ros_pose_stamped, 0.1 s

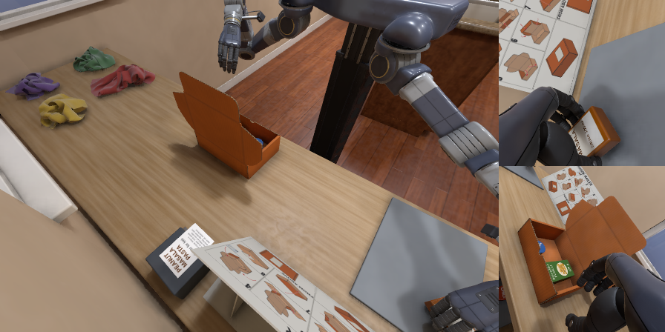R 376 -219 200, 29 11 -95, 56 79 26, 42, tips 15 19 124, 21 75 125, 4 75 125, -13 75 121, -27 78 109. L 456 700 43, 13 23 -96, -87 49 0, 51, tips 16 -8 125, 21 -74 126, 4 -74 125, -13 -73 121, -27 -70 109. Base. Camera 812 475 638, -36 -50 -79, -79 61 -2
right_pose: {position: {x: 0.3761, y: -0.2186, z: 0.1998}, orientation: {x: 0.310, y: 0.938, z: 0.098, w: 0.120}}
right_gripper: {position: 0.0418}
right_thumb: {thumb_x: 0.0151, thumb_y: 0.0186, thumb_z: 0.1244}
right_index: {index_x: 0.0206, index_y: 0.0753, index_z: 0.1252}
right_middle: {middle_x: 0.0037, middle_y: 0.0753, middle_z: 0.1252}
right_ring: {ring_x: -0.0128, ring_y: 0.0754, ring_z: 0.1213}
right_little: {little_x: -0.0270, little_y: 0.0780, little_z: 0.1094}
left_pose: {position: {x: 0.4561, y: 0.7001, z: 0.0432}, orientation: {x: -0.503, y: 0.854, z: 0.067, w: 0.115}}
left_gripper: {position: 0.0510}
left_thumb: {thumb_x: 0.0158, thumb_y: -0.0080, thumb_z: 0.1246}
left_index: {index_x: 0.0209, index_y: -0.0741, index_z: 0.1258}
left_middle: {middle_x: 0.0038, middle_y: -0.0739, middle_z: 0.1250}
left_ring: {ring_x: -0.0129, ring_y: -0.0731, ring_z: 0.1213}
left_little: {little_x: -0.0272, little_y: -0.0698, little_z: 0.1092}
base: {forward: 0.0000, left: 0.0000, turn_left: 0.000}

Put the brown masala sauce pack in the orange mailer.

right_pose: {position: {x: 0.3759, y: -0.2189, z: 0.1999}, orientation: {x: 0.311, y: 0.938, z: 0.099, w: 0.120}}
right_gripper: {position: 0.0415}
right_thumb: {thumb_x: 0.0152, thumb_y: 0.0188, thumb_z: 0.1243}
right_middle: {middle_x: 0.0038, middle_y: 0.0750, middle_z: 0.1252}
right_ring: {ring_x: -0.0127, ring_y: 0.0756, ring_z: 0.1211}
right_little: {little_x: -0.0271, little_y: 0.0781, little_z: 0.1094}
left_pose: {position: {x: 0.4536, y: 0.6915, z: 0.0879}, orientation: {x: -0.499, y: 0.856, z: 0.067, w: 0.115}}
left_gripper: {position: 0.0360}
left_thumb: {thumb_x: 0.0163, thumb_y: -0.0279, thumb_z: 0.1226}
left_index: {index_x: 0.0202, index_y: -0.0613, index_z: 0.1236}
left_middle: {middle_x: 0.0039, middle_y: -0.0685, middle_z: 0.1240}
left_ring: {ring_x: -0.0128, ring_y: -0.0715, ring_z: 0.1212}
left_little: {little_x: -0.0272, little_y: -0.0685, little_z: 0.1092}
base: {forward: 0.0000, left: 0.0001, turn_left: 0.000}
